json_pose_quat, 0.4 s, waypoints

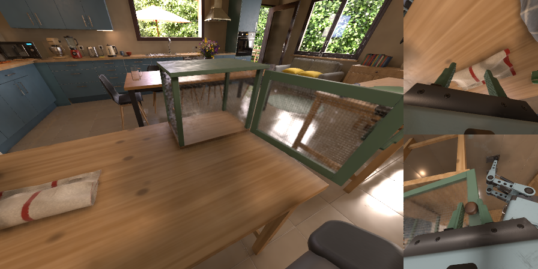R 295 -623 977, 6 57 -82, -100 1 -7, 31. L 518 371 938, 12 -15 -98, 77 64 -1, 66. Base. Head -25 35. Camera 228 -38 1216, 74 -35 -57, -42 -91 0
{"right": {"position": [0.295, -0.623, 0.977], "rotation": [0.233, -0.678, 0.672, 0.186], "gripper": 0.031}, "left": {"position": [0.518, 0.371, 0.938], "rotation": [0.086, 0.420, 0.902, -0.044], "gripper": 0.066}, "base": [0.000, 0.000, 0.000], "head": [-0.436, 0.609]}

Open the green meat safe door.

{"right": {"position": [0.294, -0.624, 0.979], "rotation": [0.239, -0.677, 0.672, 0.182], "gripper": 0.027}, "left": {"position": [0.517, 0.371, 0.938]}, "base": [0.000, 0.000, 0.001]}
